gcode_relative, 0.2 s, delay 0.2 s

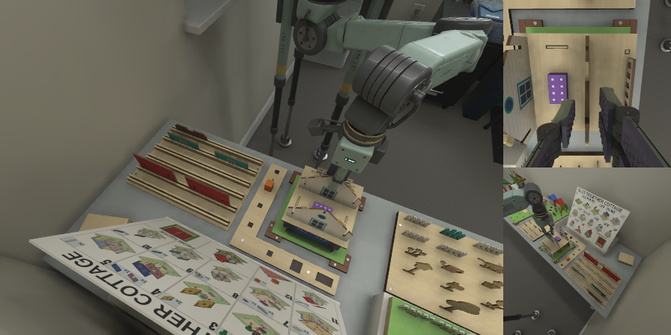R 681 196 168, 0 0 -100, -100 1 0, 24. Base. Camera 1004 153 621, -50 -24 -83, -43 90 -1

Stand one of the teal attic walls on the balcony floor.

G91 G1 X-0.7 Y-7.1 Z7.1
